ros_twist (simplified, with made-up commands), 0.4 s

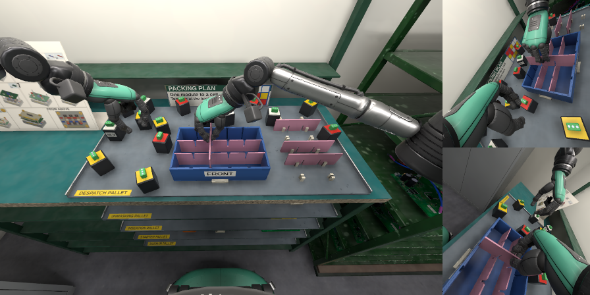R 473 25 116, 9 2 -100, 2 100 2, 0, tips 15 41 124, 23 54 126, 6 55 125, -10 42 58, -22 41 52. L 473 228 161, 0 0 -100, -76 64 0, 25, tips 15 -27 124, 23 -67 125, 6 -67 125, -10 -41 66, -21 -39 59. Base. Head -1 43. Camera 125 -1 461, 66 -1 -75, -1 -100 0

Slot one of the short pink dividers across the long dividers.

right_twist: {linear: {x: 0.004, y: 0.000, z: -0.025}, angular: {x: 0.00, y: 0.16, z: 0.00}}
right_gripper: {position: 0.000}
right_thumb: {thumb_x: 0.000, thumb_y: 0.000, thumb_z: 0.000}
right_index: {index_x: 0.000, index_y: 0.000, index_z: 0.000}
right_middle: {middle_x: 0.000, middle_y: 0.000, middle_z: 0.000}
right_ring: {ring_x: 0.000, ring_y: 0.000, ring_z: 0.000}
right_little: {little_x: 0.000, little_y: 0.000, little_z: 0.000}
left_twist: {linear: {x: 0.000, y: 0.000, z: 0.000}, angular: {x: 0.00, y: 0.00, z: 0.00}}
left_gripper: {position: 0.025}
left_thumb: {thumb_x: 0.000, thumb_y: 0.000, thumb_z: 0.000}
left_index: {index_x: 0.000, index_y: 0.000, index_z: 0.000}
left_middle: {middle_x: 0.000, middle_y: 0.000, middle_z: 0.000}
left_ring: {ring_x: 0.000, ring_y: 0.000, ring_z: 0.000}
left_little: {little_x: 0.000, little_y: 0.000, little_z: 0.000}
cmd_vel: {linear: {x: 0.000, y: 0.000}, angular: {z: 0.000}}
head: {pan: 0.00, tilt: 0.00}
